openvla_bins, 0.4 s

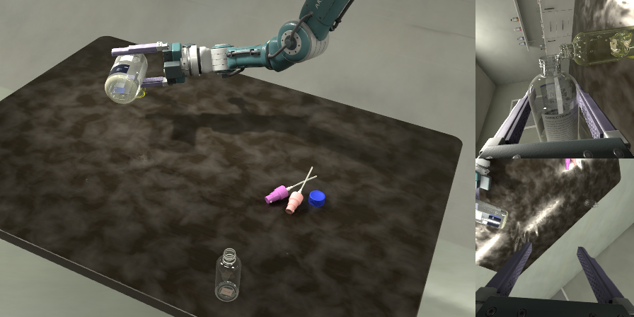R -164 -314 962, -6 98 21, 36 21 -91, 80. L -258 -199 1259, -100 9 -2, 6 80 60, 67. Camera 749, 6 -78 -62

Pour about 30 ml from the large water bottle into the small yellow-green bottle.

128 128 128 128 128 128 255 127 128 127 126 129 127 205
